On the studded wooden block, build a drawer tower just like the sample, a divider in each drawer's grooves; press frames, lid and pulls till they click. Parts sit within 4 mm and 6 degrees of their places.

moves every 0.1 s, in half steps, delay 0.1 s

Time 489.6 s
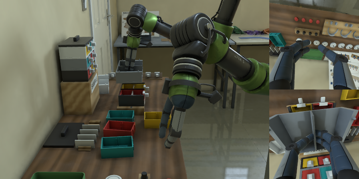C520 R492589560482598491497490401000t500493644i512508646m488508646e582564549 L516581390475597502497501400022t500519645i512481647m488481647e601567439

hold
hold
hold
hold
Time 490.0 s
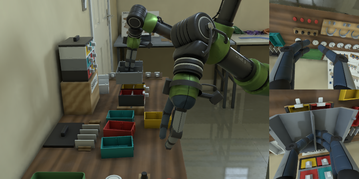C520 R492589560482598490497489401000t500493644i512508646m488508646e583564546 L516581390475597501497500400022t500519645i512481647m488481647e601567435

hold
hold
hold
hold
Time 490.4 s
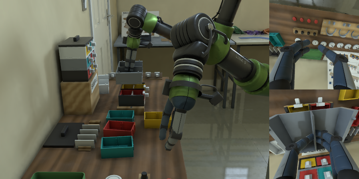C520 R492589559482598491497490401000t500493644i512508646m488508646e582564546 L516581389475597501497501400022t500519645i512481647m488481647e601567435

R502500502
R502512502i500474485m500474485
R502522502
R502522502
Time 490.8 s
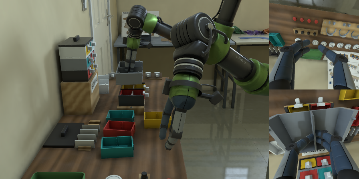C520 R492590559482598490497490401000t500493644i512508646m488508646e583564546 L516581389475597501497500400022t500519645i512481647m488481647e601567435

hold
hold
hold
hold
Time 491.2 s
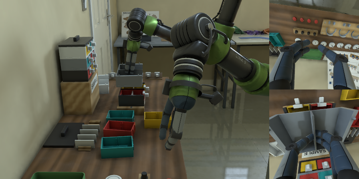C520 R492592560482598490497490401000t500493644i512508646m488508646e584564546 L516581389475597501497501400022t500519645i512481647m488481647e601567435

R506508499
R508518499498502500500
R510526500
R510530500496502501500
R510530500
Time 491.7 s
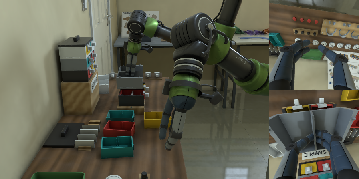C520 R493595559482598490496489401000t500493644i512508646m488508646e585564546 L516581389475597501497501400022t500519645i512481647m488481647e601567435

R510530500
R508526501498500500500
R504520501
R502516500
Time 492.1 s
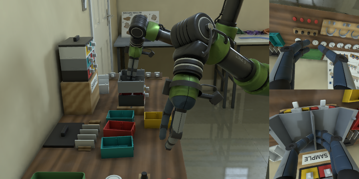C520 R494600559482598489496488401000t500493644i512508646m488508646e587565546 L516581389475597501497501400022t500519645i512481647m488481647e601567435

R502514500
R502516500
R502518500
R502522500t500526484
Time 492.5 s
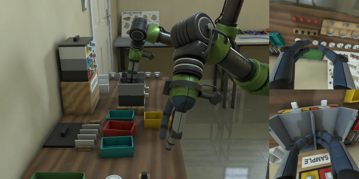C520 R494602559481598488496487401000t500493644i512508646m488508646e588565546 L516581389475597501497501400022t500519645i512481647m488481647e601567435

R502528500
R502528502
Rt500528481i500476487m500476487
hold
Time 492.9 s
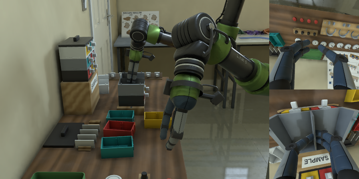C520 R494603559480597488496487401000t500493644i512507646m488508646e588565546 L517581389475597501497501400022t500519645i512481647m488481647e601567435

hold
hold
R504510499t500521488i500481491m500481491 L490510528500516498500
R504498499t500508497i500493498m500493498 L481522558499532494500
R502496500t500499500i500501500m500501500 L472536591499550492500
